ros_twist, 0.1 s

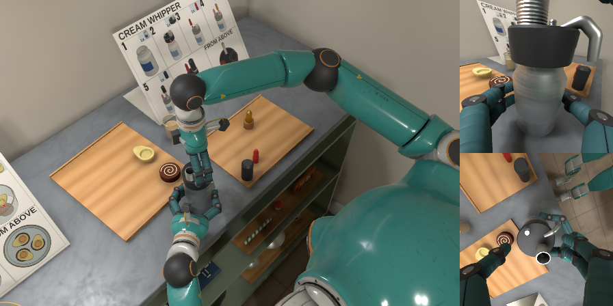R 476 121 169, 0 0 -100, -94 35 0, 81, tips 0 -50 145, 12 48 146, -12 48 147. L 475 127 55, 65 -73 -19, -75 -67 0, 65, tips 0 44 145, 12 -38 147, -12 -38 147. Base. Camera -25 463 963, 47 -42 -78, -67 -74 -1

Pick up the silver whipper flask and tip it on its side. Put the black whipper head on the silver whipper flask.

right_twist: {linear: {x: 0.000, y: 0.000, z: 0.000}, angular: {x: -0.02, y: -0.03, z: 2.17}}
right_gripper: {position: 0.081}
right_thumb: {thumb_x: 0.000, thumb_y: 0.000, thumb_z: 0.000}
right_index: {index_x: 0.000, index_y: 0.000, index_z: 0.000}
right_middle: {middle_x: 0.000, middle_y: 0.000, middle_z: 0.000}
left_twist: {linear: {x: 0.000, y: 0.000, z: 0.000}, angular: {x: 0.00, y: 0.00, z: 0.00}}
left_gripper: {position: 0.050}
left_thumb: {thumb_x: 0.000, thumb_y: 0.000, thumb_z: 0.000}
left_index: {index_x: 0.000, index_y: 0.000, index_z: 0.000}
left_middle: {middle_x: 0.000, middle_y: 0.000, middle_z: 0.000}
cmd_vel: {linear: {x: 0.000, y: 0.000}, angular: {z: 0.00}}
